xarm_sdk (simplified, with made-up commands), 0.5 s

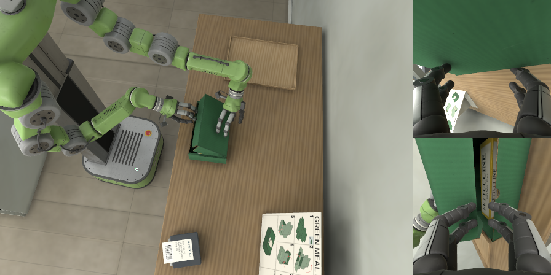R 494 36 912, 88 8 -48, -47 -5 -88, 20, tips 18 -18 145, 18 19 146, -18 19 146, -18 -18 146. L 662 31 909, 3 -55 -83, 40 77 -50, 108, tips 19 59 148, 18 -64 147, -18 -64 147, -18 64 147. Base. Camera 655 -463 2089, -6 33 -94, 97 22 1
right.set_servo_cartesian([493.9, 36.2, 911.8, -118.4, -0.1, -84.7])
right.set_gripper_position(138)
right.move_thumb(18.4, -17.8, 145.4)
right.move_index(18.4, 18.6, 146.1)
right.move_middle(-18.4, 19.0, 146.2)
right.move_ring(-18.4, -17.5, 145.6)
left.set_servo_cartesian([661.5, 31.3, 908.7, -148.9, 13.8, 161.0])
left.set_gripper_position(725)
left.move_thumb(19.1, 59.3, 147.6)
left.move_index(18.4, -64.3, 147.0)
left.move_middle(-18.4, -63.9, 146.8)
left.move_ring(-18.4, 63.5, 146.8)
base.move(0.0, 0.0, 0.0)

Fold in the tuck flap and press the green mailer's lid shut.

right.set_servo_cartesian([498.3, 36.5, 907.1, -124.4, 0.1, -84.8])
right.set_gripper_position(214)
right.move_thumb(18.4, -25.3, 146.6)
right.move_index(18.4, 19.6, 145.9)
right.move_middle(-18.4, 19.6, 146.1)
right.move_ring(-18.4, -21.7, 146.3)
left.set_servo_cartesian([659.1, 29.8, 905.4, -150.7, 14.0, 158.8])
left.set_gripper_position(755)
left.move_thumb(18.8, 63.4, 146.6)
left.move_index(18.4, -64.0, 146.0)
left.move_middle(-18.4, -63.3, 146.6)
left.move_ring(-18.4, 63.8, 146.7)
base.move(0.1, -0.1, 0.0)
